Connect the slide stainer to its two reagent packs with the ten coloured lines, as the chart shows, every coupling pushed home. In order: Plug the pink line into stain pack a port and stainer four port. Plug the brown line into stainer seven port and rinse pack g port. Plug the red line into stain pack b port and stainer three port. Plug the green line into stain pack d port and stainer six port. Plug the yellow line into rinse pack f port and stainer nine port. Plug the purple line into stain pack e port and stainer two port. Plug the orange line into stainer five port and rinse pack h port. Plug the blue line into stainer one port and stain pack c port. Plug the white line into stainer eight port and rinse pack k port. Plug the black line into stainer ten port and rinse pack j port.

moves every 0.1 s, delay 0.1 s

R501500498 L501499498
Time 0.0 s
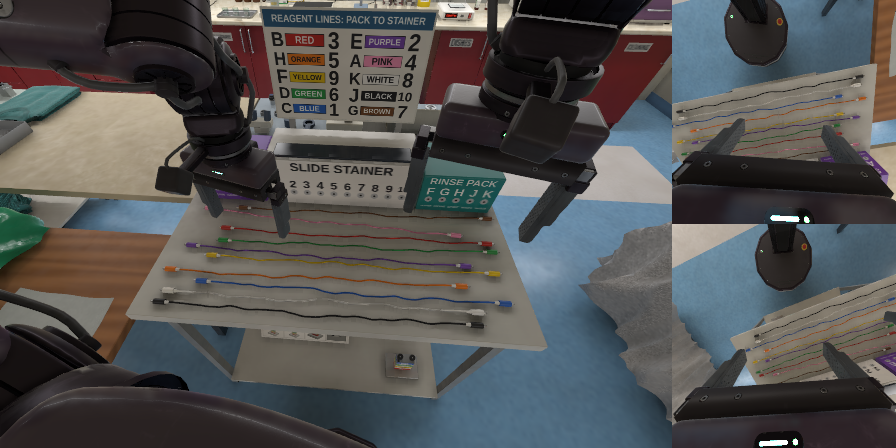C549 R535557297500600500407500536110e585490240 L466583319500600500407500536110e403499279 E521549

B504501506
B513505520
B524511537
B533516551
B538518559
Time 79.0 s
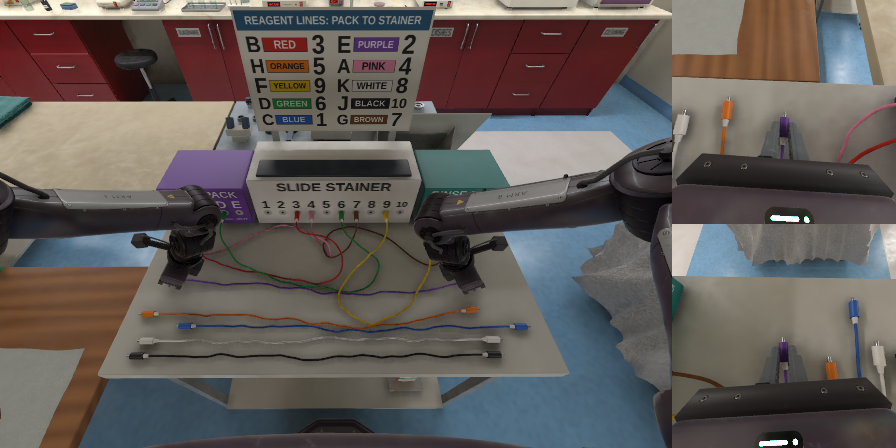C551 R585658331556582508514500401012e588549296 L397659335443582505508500600012e401552291 E500550

R469472531503487503500 L507477518502515498500
R457477535503483504500 L507483520502519498500
R448483533503483504500e474490509 L508486522503522497500e483497487
R444487528504484503500 L508487522503522497500e479504482
R441491521504483504500 L509488520503521497500e482503483
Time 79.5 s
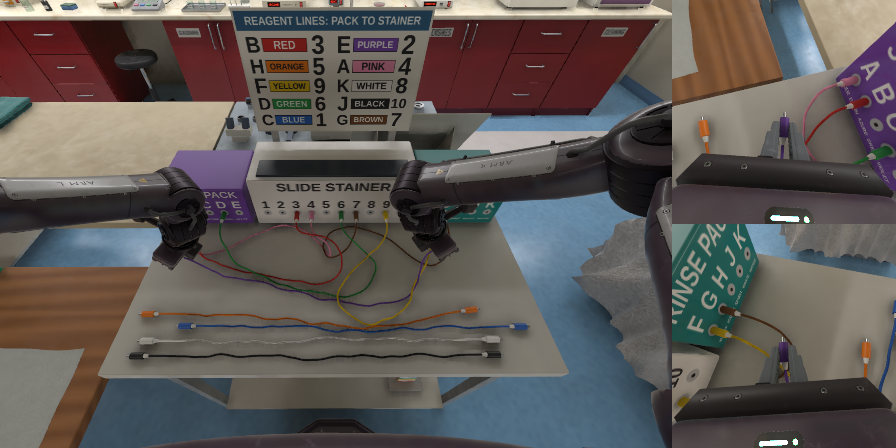C551 R564646349546584527540507409012e581541298 L401648346452584526540495591012e394545286 E500550

R439494516504481505500 L512489520503522497500e484503485
R438496513504479505500 L516490518503522498500e488502486
R438498511505477505500 L519493515503521498500
R437499509505477506500 L521495514503521497500
R436500507504478506500e478502503 L523498511503522497500
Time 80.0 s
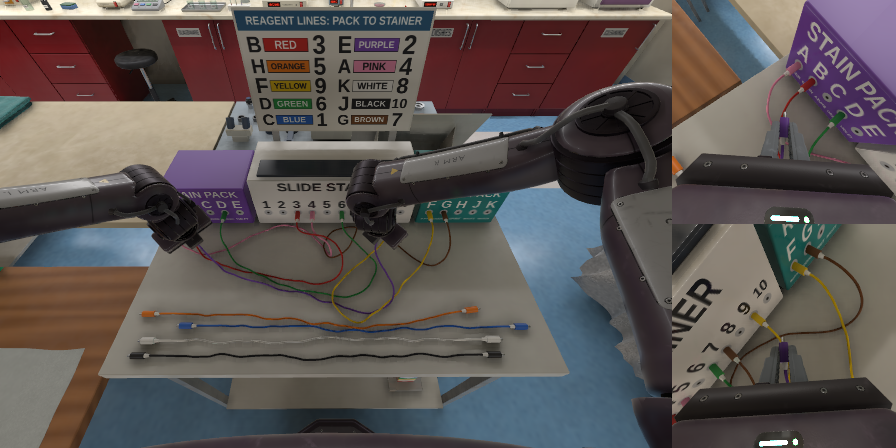C551 R529644358524584548572518432012e568539302 L409644357471584546573488567012e386546277 E500550

R436501506504480505500e474503503 L524499509503522497500e493507492
R436501505504480505500e474506502 L525500508503522497500e493507493
R436501504504480505500e475508501 L526501507503522497500e496504497
R437501503504481505500e473509500 L527502507502522497500e500504499
R437501503504481505500 L525503507502522497500e501504502
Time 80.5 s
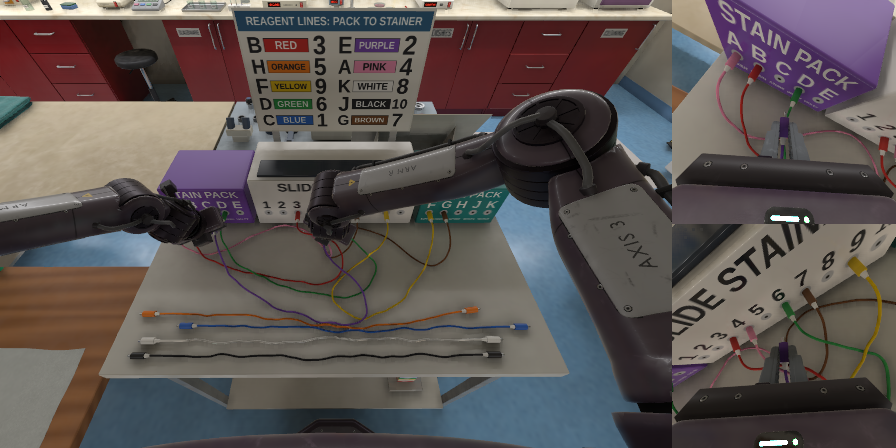C551 R493645362496582558590529466012e555542303 L423645362498582557593481531012e382548272 E500550

R438501504504481505500e476519500 L522504508503520498500
R445503508504483504500e483528499 L517506511502515498500
R457507513503485504500 L512509514501509499500
R477511516502490503500e490527497 L507509515501505499500
R494511517e497526497 L503508514501503499500
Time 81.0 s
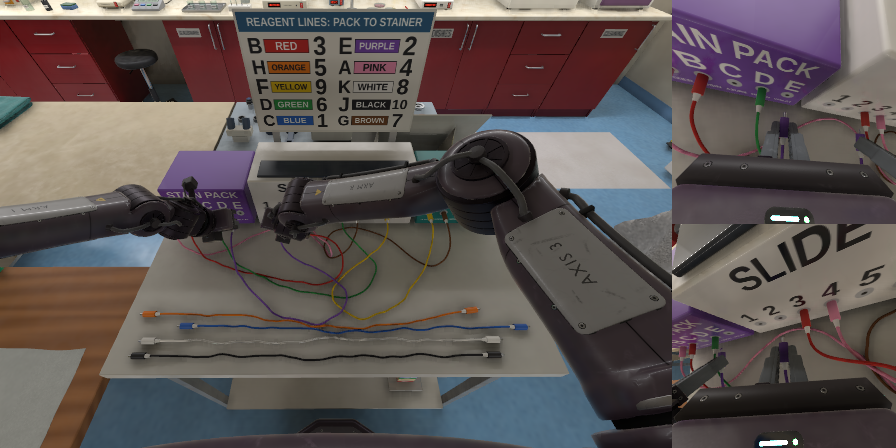C551 R463647368472577558593536498012e543552302 L432649369517580557597477503012e385550276 E500550

R502509513500499501500e498519497 L501505509500502500500
R503505507 L501502504500502500500
R502501502
hold
L500499499
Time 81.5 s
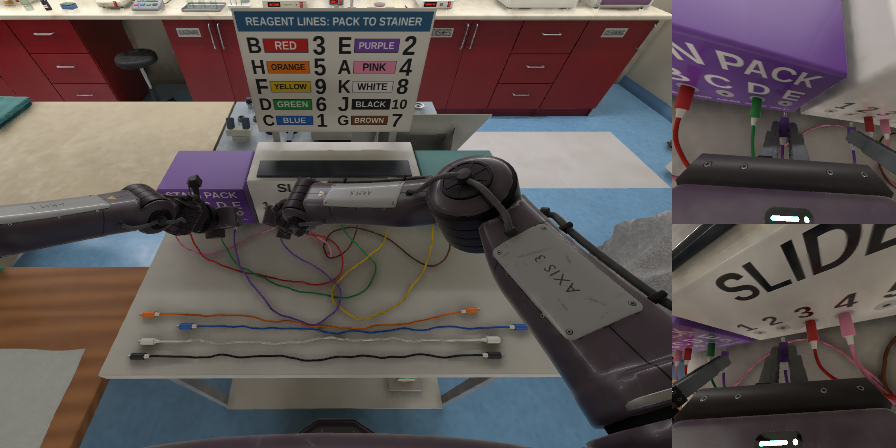C551 R463651373470576557593537500012e541559301 L432651373520580557597476499012e388552279 E500550

hold
hold
hold
hold
R502499498 L501498498
hold
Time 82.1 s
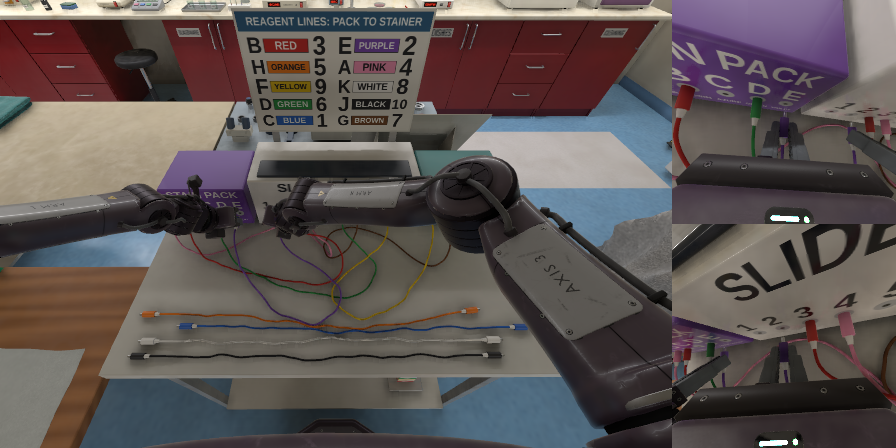C551 R463651373470576557593537499012e541559301 L432651373520580557597476499012e388552279 E500550

R502498499
L501499499
hold
R501499500 L501499500
R501499504 L501499504
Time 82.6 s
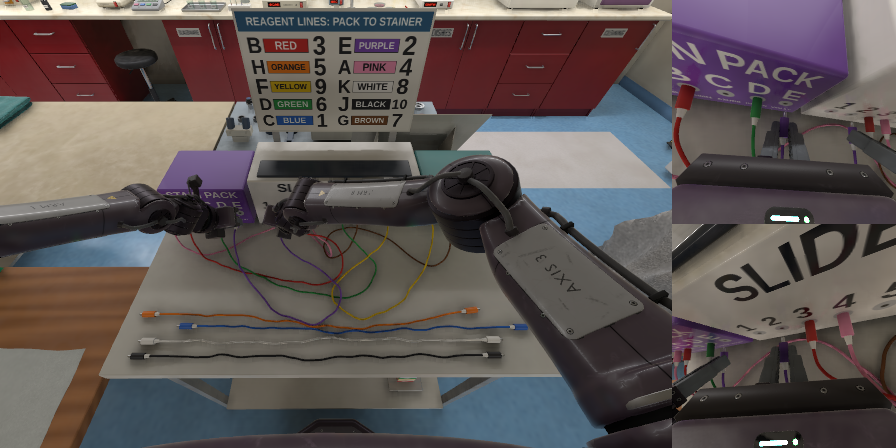C551 R463651373470576557593537499012e542559301 L432651373520580557597476499012e388552279 E500550

R501499508 L502499508
R501499509 L502499509
R501499508 L501499508
R502498508e496510497 L500498508
R503497510e498511497 L502497511
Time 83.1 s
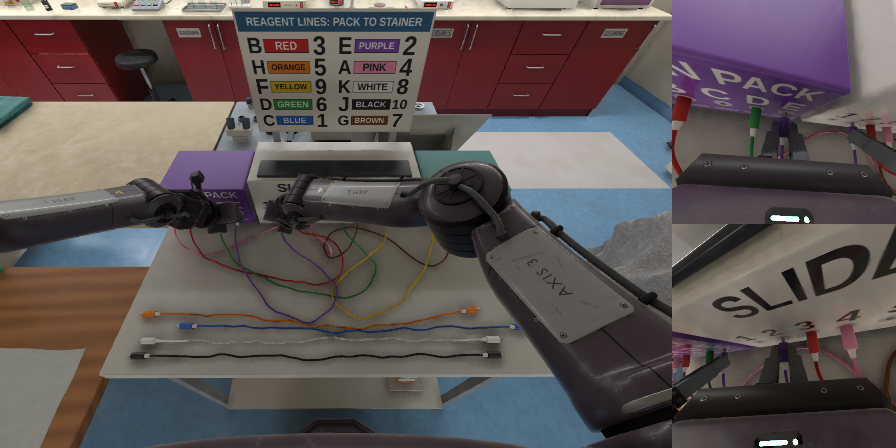C551 R463651377470577557593537499012e539560301 L432652377520580557597476500012e390552282 E500550

R504497514e494508497 L502496514
R504497517 L502496517
R504497516 L501496516
R503498513 L501496512
R503498506 L501497506
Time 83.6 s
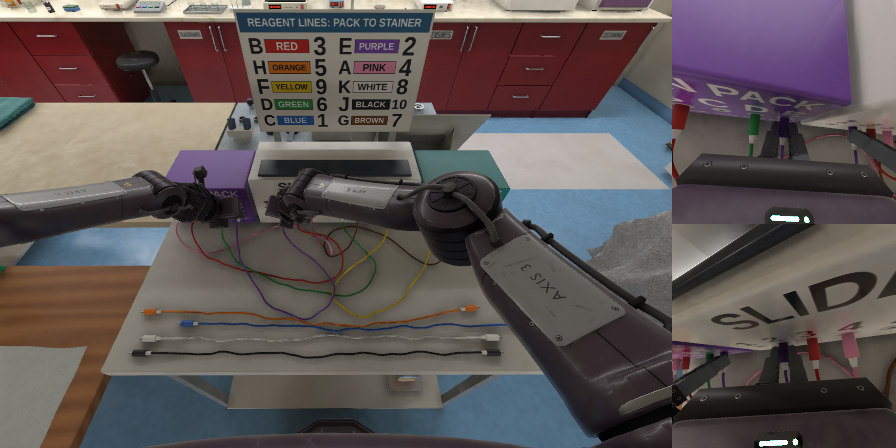C550 R463651381469578555593537500012e538564302 L432652381520581555597476500012e393553286 E500550

R502498500 L501497500
R502498498 L501497498
R502498496 L502497496
R502498496
L502497497
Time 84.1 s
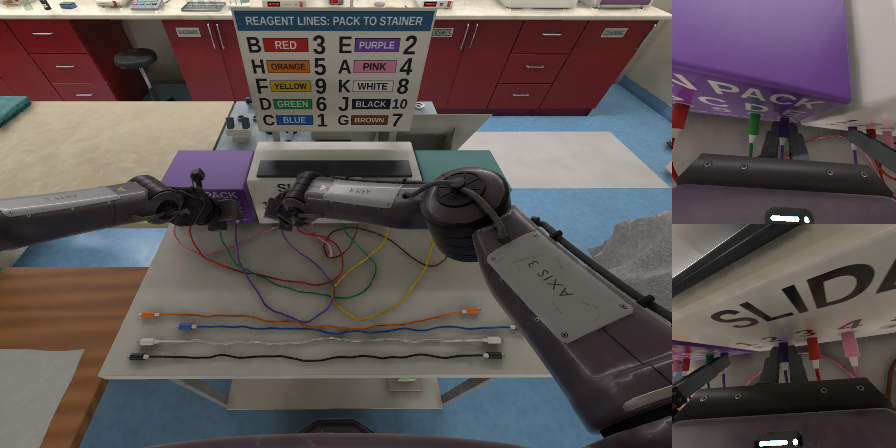C551 R463651378470576557593537500012e540562300 L432651378520580557597476500012e391552282 E500550

hold
hold
R502498498500500500512 L502497498501500500512
R502498499 L502497500
hold
hold
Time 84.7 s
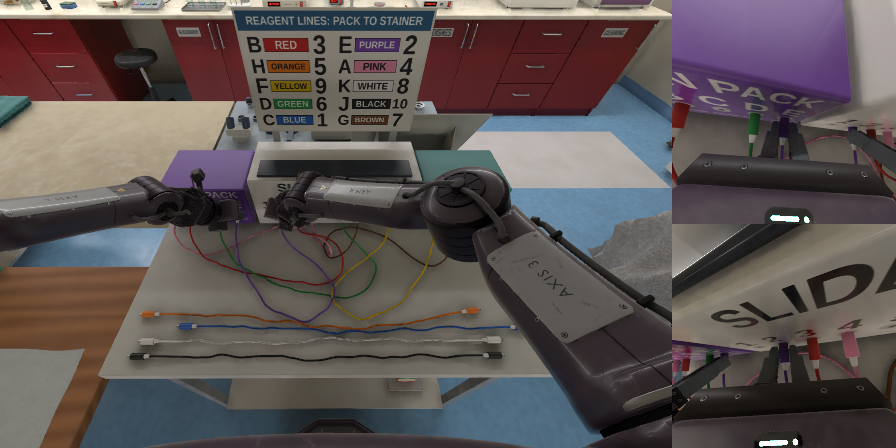C551 R463651379470576557593537500022e540562300 L432651379520580557597476500019e391553282 E500550

hold
R501500499
L500500499
hold
hold
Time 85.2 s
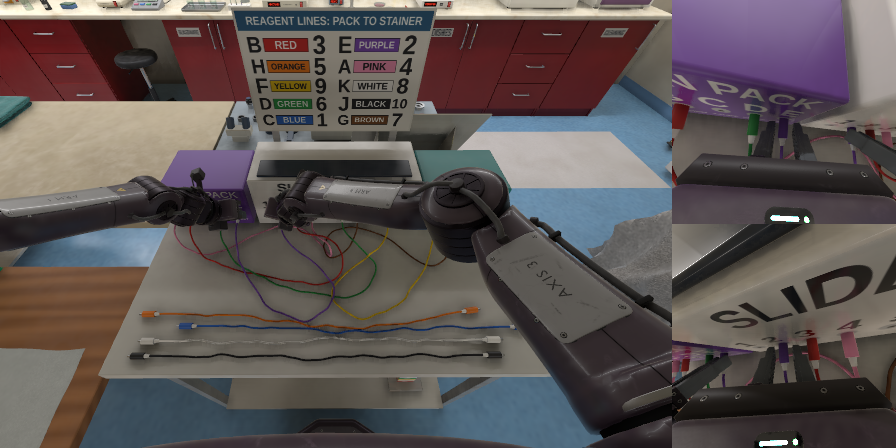C551 R463651379470576557593537500024e540563300 L432651379520579557597476500024e391553282 E500550

hold
hold
R501493494500501500500 L501494496500499501500
R503488489500503500500 L500489491499497501500
R514484481499507499500 L498485483499493501500
R528485473498511497500 L495484476499489501500
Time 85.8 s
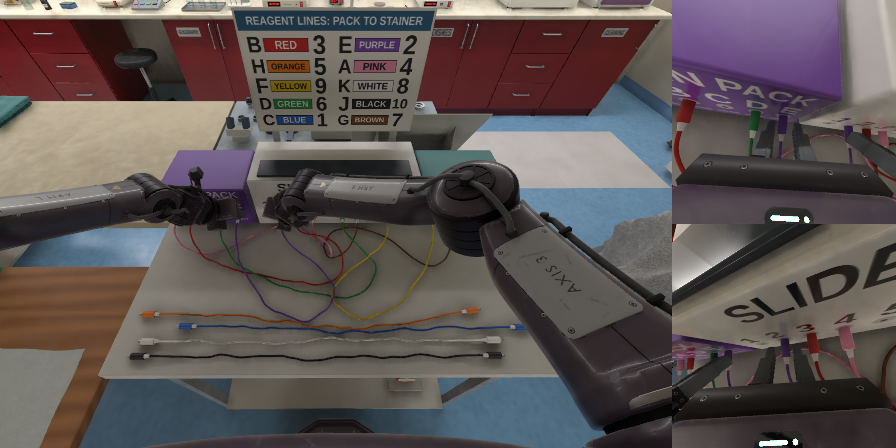C551 R464648376472577558593537496024e542561301 L432648376517580557597477503024e390551280 E500550

R543490469497516496500e523489504 L491488471498483502500
R555497468496520496500e524493502 L486495468497478503500
R559500468496521495500 L484499467497477503500
R560500468495521495500 L483501466497477503500
R561501467495522495500 L482502465497476503500e501499502
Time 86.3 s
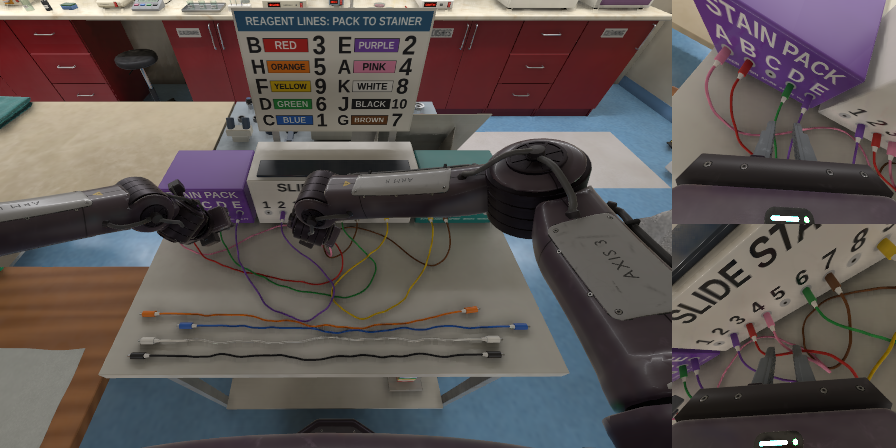C551 R490644359497581558589529464024e557555303 L424644360493583556590482539024e383549274 E500550

R560502466496522494500e515502499 L483501465497476503500
R560503465495522494500e508489500 L484502466497476503500
R560504465495523494500 L483503466497476503500
R560505466496523494500 L482504465497476503500
R561507466495522495500e494462500 L483506464496476504500
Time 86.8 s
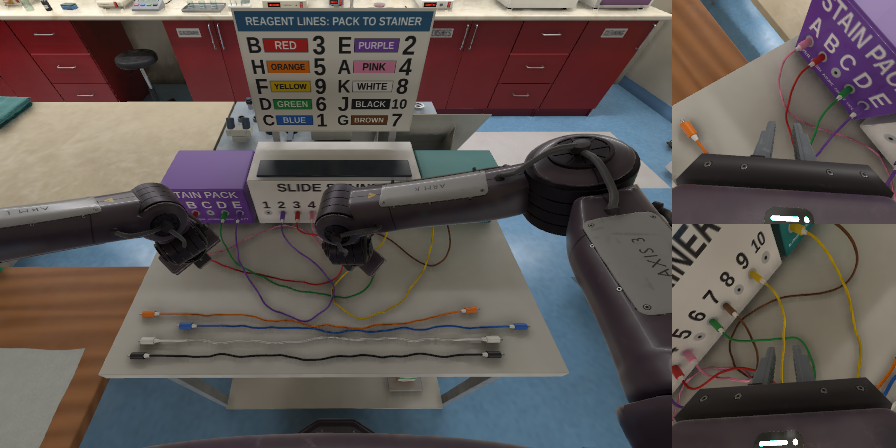C551 R522646341527585546568517429024e567553303 L414646342466584542565488575024e384549275 E500550

R561508466495521495500e488447500 L484508464496476504500
R562507467496521494500e504478498 L482510464497476503500e512503514
R560510465495522495500e513496498 L483511464497476503500e514497517
R559511467495522495500e516499497 L485510466497476503500e515494516
R553510470496519495500e517503497 L487508470497478503500e513496515
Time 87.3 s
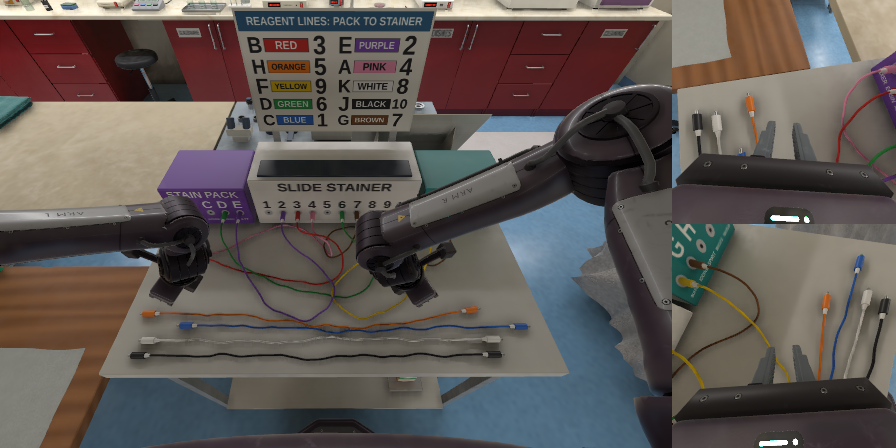C551 R554651322549584524536506407024e570540302 L405651323448583518526496597024e389551280 E500550

R545508473497516496500 L488508474497482503500e511498511
R530505481498511497500e509503498 L492505481498487502500e508498507
R518503488498507498500e509505498 L495503487499492501500e507499505
R508501494 Le503500503
hold
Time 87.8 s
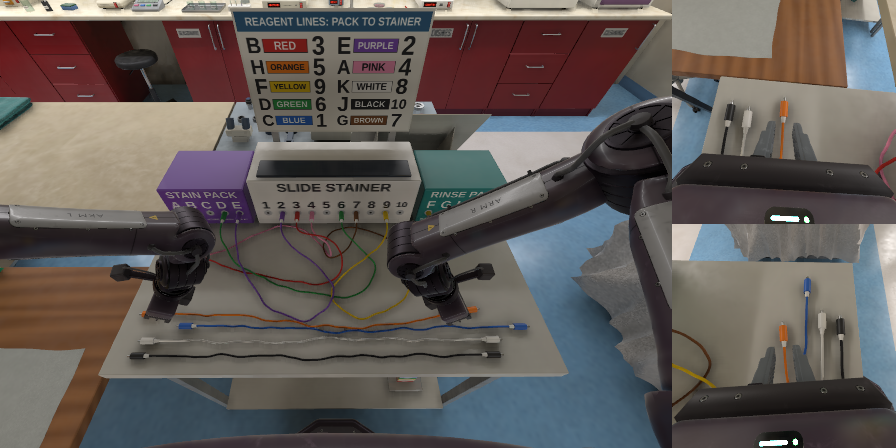C551 R571654312557582508514500401024e578541300 L399654312442582501500499600024e393549285 E500550

R501499499500500500500
hold
R502500499 L500500499
R506501500 L495501499500499500500
R512503501 L489503499
R516507502 L484506499500499500500
